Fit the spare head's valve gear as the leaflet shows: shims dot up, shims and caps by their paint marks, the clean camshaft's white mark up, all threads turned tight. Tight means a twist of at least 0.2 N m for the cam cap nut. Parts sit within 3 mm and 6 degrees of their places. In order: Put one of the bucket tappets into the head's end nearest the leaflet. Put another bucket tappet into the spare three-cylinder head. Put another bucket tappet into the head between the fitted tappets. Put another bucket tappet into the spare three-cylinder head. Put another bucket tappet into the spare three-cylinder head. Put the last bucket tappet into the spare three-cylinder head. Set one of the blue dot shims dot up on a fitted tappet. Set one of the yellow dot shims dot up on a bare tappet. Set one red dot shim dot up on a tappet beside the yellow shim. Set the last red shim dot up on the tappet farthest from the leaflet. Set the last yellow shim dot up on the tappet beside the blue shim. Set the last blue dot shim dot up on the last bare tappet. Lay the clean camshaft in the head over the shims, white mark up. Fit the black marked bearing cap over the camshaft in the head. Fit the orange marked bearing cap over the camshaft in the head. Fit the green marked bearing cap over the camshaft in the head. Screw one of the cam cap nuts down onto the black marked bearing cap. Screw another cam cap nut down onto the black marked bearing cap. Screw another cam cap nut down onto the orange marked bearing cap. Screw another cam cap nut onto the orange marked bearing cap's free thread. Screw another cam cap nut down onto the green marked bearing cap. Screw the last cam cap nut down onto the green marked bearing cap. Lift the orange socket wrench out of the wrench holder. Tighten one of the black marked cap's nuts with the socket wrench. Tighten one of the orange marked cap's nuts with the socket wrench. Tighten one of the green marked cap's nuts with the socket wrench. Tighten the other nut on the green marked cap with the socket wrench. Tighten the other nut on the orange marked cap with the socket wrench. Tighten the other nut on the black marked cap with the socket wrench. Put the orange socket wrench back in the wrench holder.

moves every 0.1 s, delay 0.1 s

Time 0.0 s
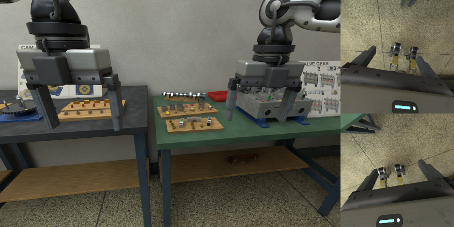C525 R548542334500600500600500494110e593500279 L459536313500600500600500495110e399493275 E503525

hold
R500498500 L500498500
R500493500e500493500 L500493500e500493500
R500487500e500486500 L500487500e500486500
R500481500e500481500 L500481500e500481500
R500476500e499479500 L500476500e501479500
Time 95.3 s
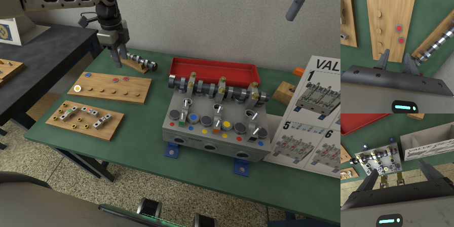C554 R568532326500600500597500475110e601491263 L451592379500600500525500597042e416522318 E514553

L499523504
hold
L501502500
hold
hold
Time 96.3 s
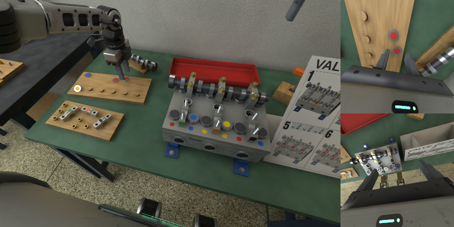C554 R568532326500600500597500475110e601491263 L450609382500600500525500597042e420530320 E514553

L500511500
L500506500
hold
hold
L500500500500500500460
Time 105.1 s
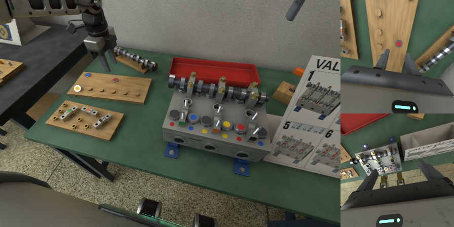C554 R568532326500600500597500475110e601491263 L439597379500600499526501597042e410522316 E514553

L499514502
hold
hold
hold
L501510500
L501519500
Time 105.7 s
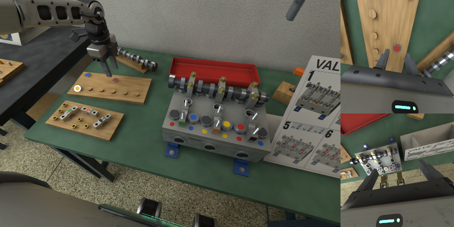C554 R568532326500600500597500475110e601491263 L439603380500600500526500597042e411526317 E514553

L501521499
L500516499
L500512500
L500510500
L500506500
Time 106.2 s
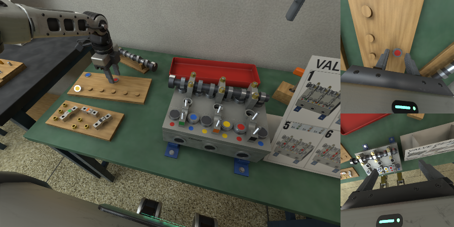C554 R567532326500600500597500475110e601491263 L439612380500600500526500597042e413530318 E514553

L500503500
hold
L500500500500500500460
L500499500500500500460
L500499500500500500471
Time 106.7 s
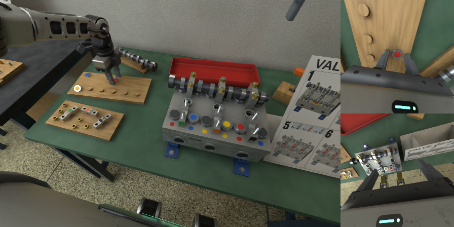C554 R568532326500600500597500475110e601491263 L439613380500600500526500597028e413531318 E514553

hold
hold
hold
L501487498
L505472495
L514463486
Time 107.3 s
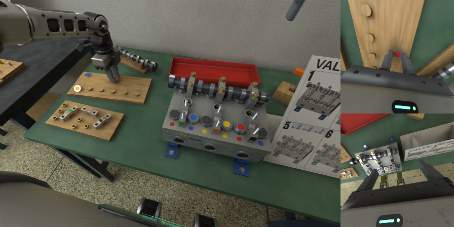C554 R568532326500600500597500475110e601491263 L439609379500600500526500597027e413530317 E514553

L523463476e487474491
L530468469e490476492
L534474465e493480493
L537479462
L537481461
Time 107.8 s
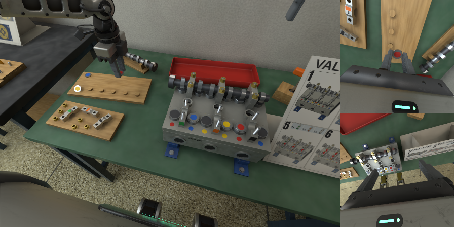C554 R567532326500600500597500475110e601491263 L454593364500600501526500597027e407518313 E514553

L537482461
L538482462
L538483462e512485503
L538483461e516484504
L537483461e518485504
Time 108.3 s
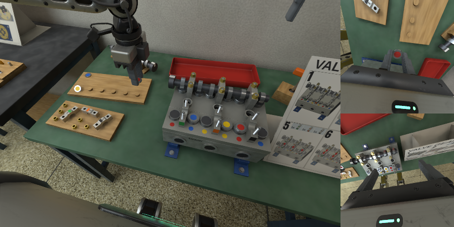C554 R567533326500600500597500475110e601491263 L474583343499600500526500597027e410511313 E514553

L537483461e522485505
L538483461e524484505
L538485462e529485505
L535492464e530489505
L531500469e529492505
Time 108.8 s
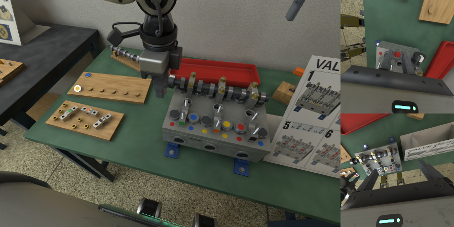C554 R568532326500600500597500475110e600491263 L494574322499600500526500597027e423502316 E514553

L520510480
L508517491
L501513498
hold
hold
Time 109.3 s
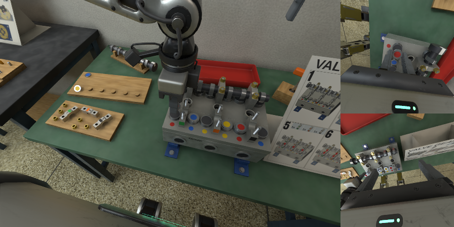C554 R567532326500600500597500475110e601491263 L501579315500600500526500597027e433502318 E514553

L500500500
L500502501
L500508500
L501514500500500499500
L501516500
L500514500
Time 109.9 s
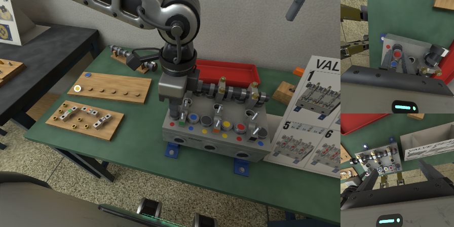C554 R568532326500600500597500475110e601491263 L501582315500600500526500597027e433504319 E514553

L500510500501500500500
L500507500
hold
hold
L500500499
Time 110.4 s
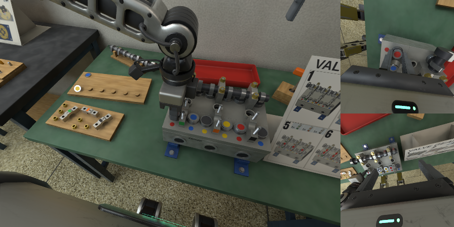C554 R568532326500600500597500475110e601491263 L501587315500600501526499597027e434506320 E514553

hold
hold
L500501500
hold
hold
L500501500500500500511
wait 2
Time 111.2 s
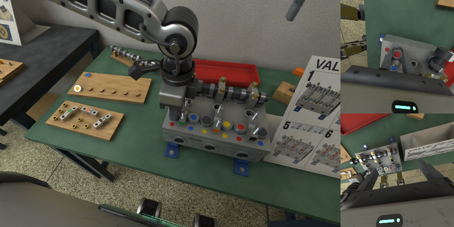C554 R568532326500600500597500475110e601491263 L501587315501600501526499597030e434506320 E514553

hold
L499494500
L499483501
L491479504500503501500
L477485511501508503500
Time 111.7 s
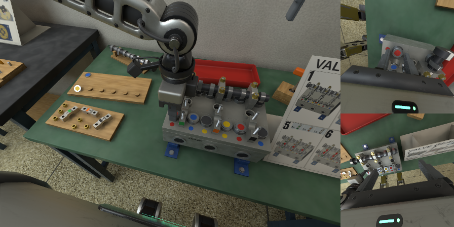C554 R568532326500600500597500475110e601491263 L501584315500600501526499597038e433505319 E514553

L465494517501512506500e474497493
L457502520502515507500e472500492
L455506521503517507500e471503491
L454509522503517508500e471506491
L455511523504517508500e472507490
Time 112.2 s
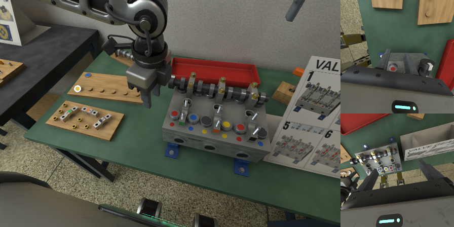C554 R567533326500600500597500475110e601491263 L483582324492600505547500588038e419504315 E514553

L456511522504517507500e472507488
L456511522505517507504e470508486
L455511523505517507500e467518485
L456511523505518506500e465522482
L457511523506518506500e466524479
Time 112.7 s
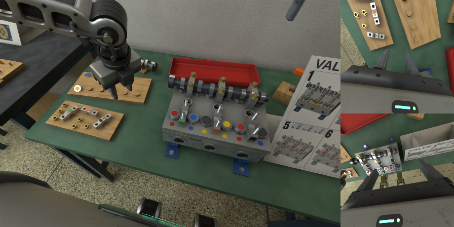C554 R568532326500600500597500475110e600491263 L458587336482597517573501569042e402510308 E514553

L457511523507517506500e468521476
L457510523507517505500e470523473
L457510523507517504500e470521469
L457511523507517504500e475520469
L457510523507517504500e478519469
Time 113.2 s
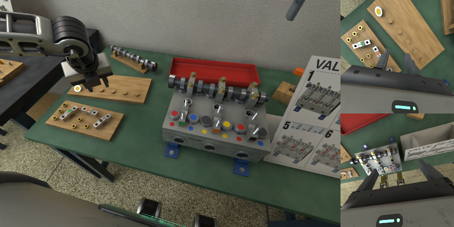C554 R567532326500600500597500475110e601491263 L435593348482592534591502542042e385522295 E514553

L457510523507517504500e481515469
L458510523508517503500
L459511522508517502500
L464509520507515502500
L472506515505511501500
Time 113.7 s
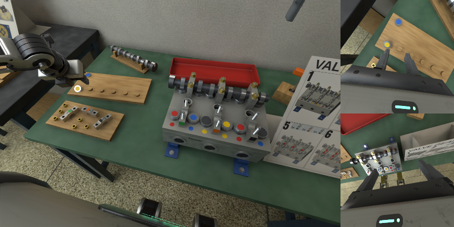C554 R568533326500600500597500475110e601491263 L412599361491586551599504512042e375530279 E514553

L483503509503506500500
L493501504
hold
hold
L500500500
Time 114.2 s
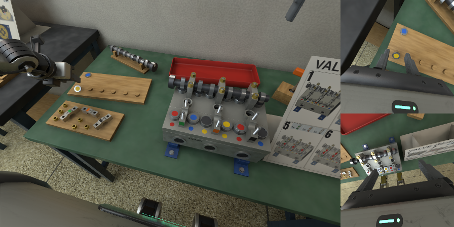C554 R568533326500600500597500475110e601491263 L404601366496583556600504502042e374531275 E514553

L500506500
L501515500498501500500
L501520499
L501518499499500499500
L500515499499500499500
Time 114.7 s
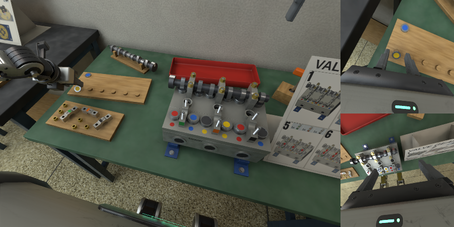C554 R568533326500600500597500475110e601491263 L404607365496584554600504501042e375531277 E514553

L500512500
L500509500
hold
hold
hold
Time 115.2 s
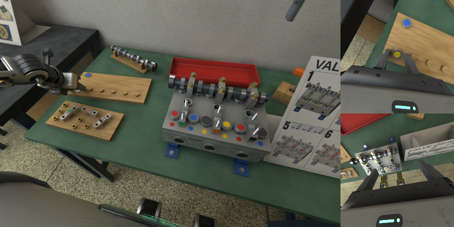C554 R567533326500600500597500475110e601491263 L404612365497584553600503501042e376531280 E514553

L500500500500500500460
L500500500500500500460
L500500500500500500460
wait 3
L502487499499498500500
L506475497498496500500
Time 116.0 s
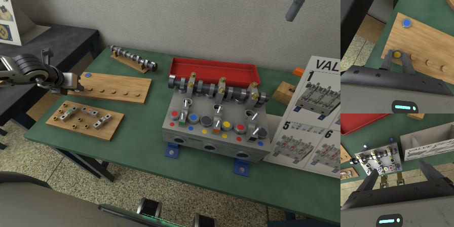C554 R568533326500600500597500475110e601491263 L404612365497584553600503501027e376531280 E514553

L517468492497492500500
L528468486495488499500
L537471482494486499500
L542476479494486499500
L545481478494486498500
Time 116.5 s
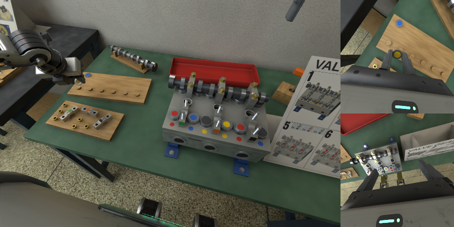C554 R568533326500600500597500475110e601491263 L415597360489588546598503517027e376529281 E514553

L546484478494485498500
L547486478494485497500e522485533
L547486478494486497500
L547486477494486497500
L548487477494485496500
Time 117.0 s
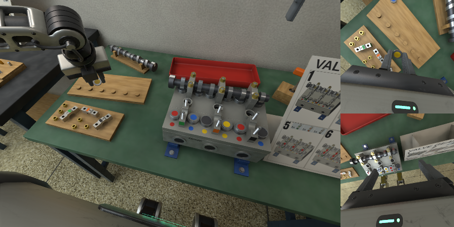C554 R568532326500600500597500475110e600491263 L440587348482593533590502543027e387523297 E514553

L548487477494485496500
L548487478495486496500
L548487478495486495500
L548487477495485495500e538488521
L548487477496485495500e539488518
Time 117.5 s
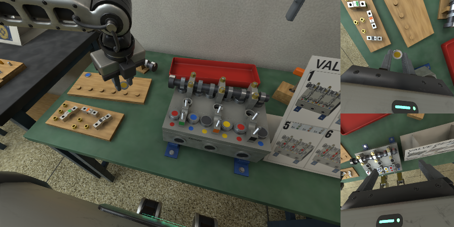C554 R567532326500600500597500475110e600491263 L466580335482597518576502565027e405517312 E514553

L548486478496486495500e538490515
L548486479496486494500e537491512
L549486478497485494500
L549488478497485494500
L549490478497486494500
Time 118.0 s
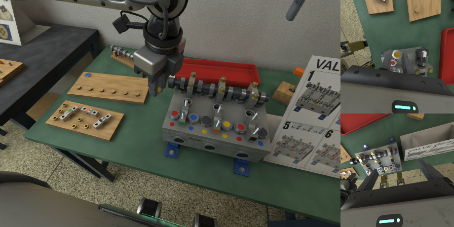C554 R568532326500600500597500475110e601491263 L492572323488599507555501583027e427511320 E514553

L550494478497486494500
L549499479498486494500
L541508482499487494500
L531517487499489495500
L517523493499493496500
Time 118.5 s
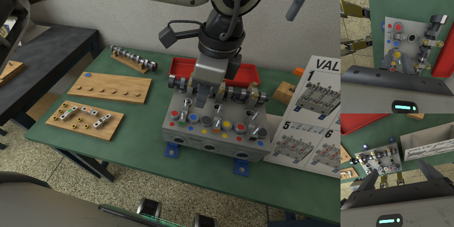C554 R567532326500600500597500475110e600491263 L517571311497600501532500595027e448511322 E514553

L506523497
L501514499
L500505500
hold
hold
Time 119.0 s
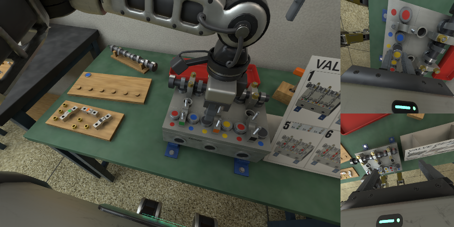C554 R567532326500600500597500475110e600491263 L522579309500600500526500597027e452516323 E514553

L499507501
L499514501
L500516500499499500500e501506501
L500514500e503503500
L500511500e503503500
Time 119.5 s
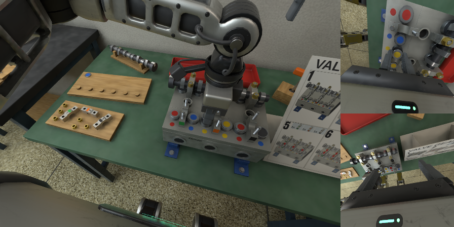C554 R568532326500600500597500475110e601491263 L522584309500600499526501597027e452518323 E514553

L500507500e502503500
Le501502500
hold
hold
L500500500500500500500
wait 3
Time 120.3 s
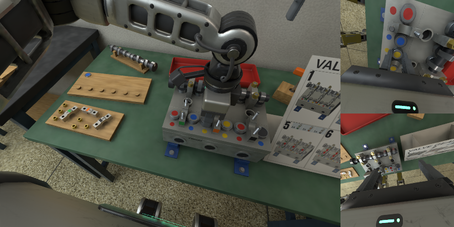C554 R568532326500600500597500475110e600491263 L522587309500600499525501597027e452519323 E514553

L500500500500500500511
hold
hold
hold
L500497500
L500489500
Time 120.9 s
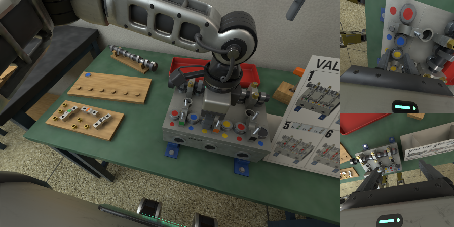C554 R567532326500600500597500475110e600491263 L522587309500600499525501597038e452519323 E514553

L499478500
L499469500
L500466500
L501472500
L500482500
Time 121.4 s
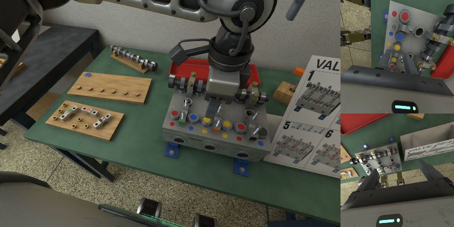C554 R568532326500600500597500475110e600491263 L522573309500600499525500597038e451513322 E514553

L500492500
hold
hold
R500499500 L500500500
R500496500e500496500 L500496500e501494500
R500493500e500492500 L500493500e501491500
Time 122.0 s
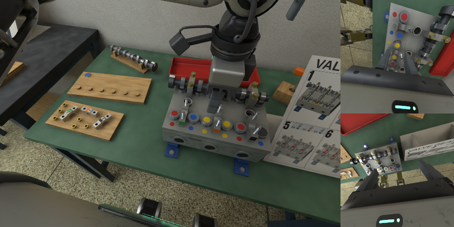C554 R568532326500600500597500475110e600491263 L522570309500600499525501597038e451511322 E514553

R500494500 L500494500e501494500
Le501498500
hold
hold
hold
L500500500 B505500500
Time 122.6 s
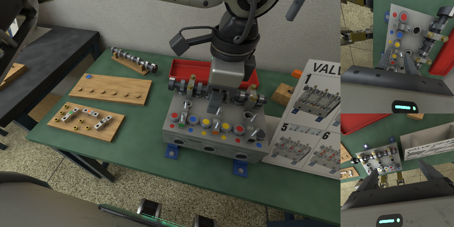C554 R568532326500600500597500475110e600491263 L522570309500600499525501597038e451510322 E514553

B518500500
B534500499
B545500499
B547500499
B539500499
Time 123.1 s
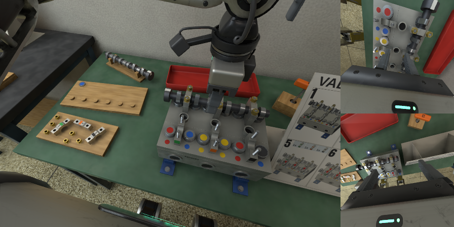C554 R568532326500600500597500475110e600491260 L522570309500600499525501597038e450510319 E514553

B523500499
hold
hold
hold
hold
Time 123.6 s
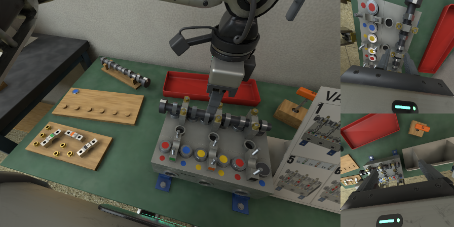C554 R568532326500600500597500475110e601491264 L522570310500600499525501597038e451510322 E514553

hold
hold
L490495504
L479491510
L465495516500500499500
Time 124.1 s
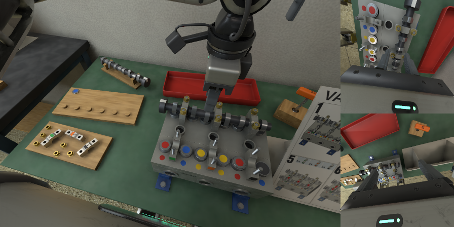C554 R568532326500600500597500475110e600491263 L519569311500600499525501597038e449510322 E514553

L456503520
L451509522499500499500
L451511522499500499500
L451513522500500499500
L452514522e455510485
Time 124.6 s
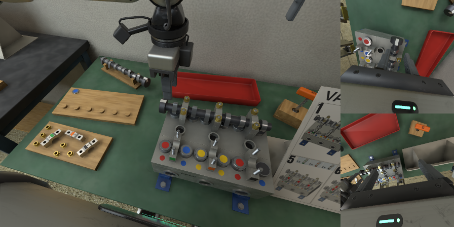C554 R568532326500600500597500475110e601491263 L495572322503600499525501597038e424514320 E514553

L452514522500500499500e456509481
L452513522500500499504
L452513522
L452514522500500500500
L452514522500500499500
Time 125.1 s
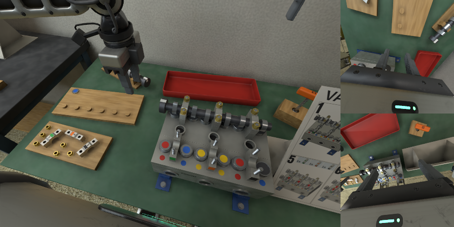C554 R568532326500600500597500475110e600491263 L469579334504600499525500597042e401520310 E514553

L452514522
L452513522500500499500
L452513522
L452514522500500499500e486504484
L452514522
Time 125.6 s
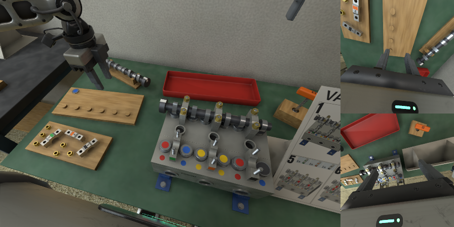C554 R568532326500600500597500475110e600491263 L443586346507600498525500597042e388526298 E514553

L452514522
L453514522500500499500
L453515522
L453517521500500499500
L454519521
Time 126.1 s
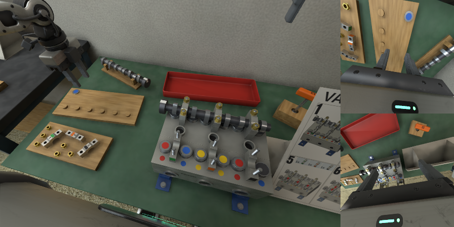C554 R568533326500600500597500475110e601491263 L417595358509600497525500597042e384529293 E514553

L458520520
L469521515500500500500
L481519509
L491511504
hold
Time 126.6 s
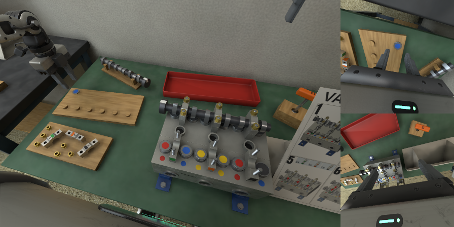C554 R568533326500600500597500475110e601491263 L400606365510599497525500597042e387533297 E514553

hold
hold
L501510500
L501519499500500499500
L500520499
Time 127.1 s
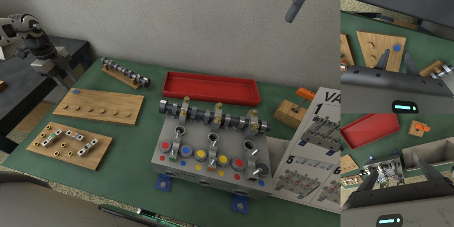C554 R568533326500600500597500475110e601491263 L400609365510599497525500597042e387534298 E514553

L500515500e503503504
L500513500e503502504
L500510500e502502502
L500507499
hold
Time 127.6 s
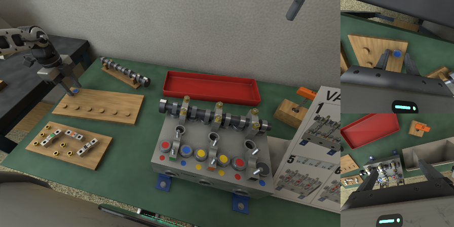C554 R568532326500600500597500475110e600491263 L400615365511599497525500597042e389535299 E514553

hold
L500500500500500500460
L500500500500500500460
L500500501500500500460
hold
hold
